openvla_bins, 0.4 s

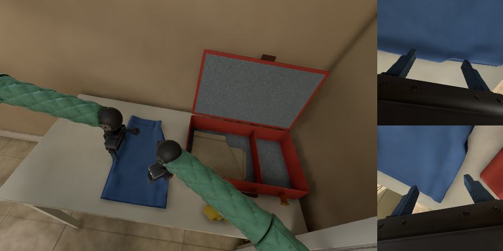R -117 219 720, -25 62 75, 80 -30 51, 90. L -314 109 787, -12 64 76, -11 75 -65, 90. Base. Camera 799, 12 -64 -76

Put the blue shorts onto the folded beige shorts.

124 122 132 133 116 109 208 128 128 128 128 128 128 208 128 128 128
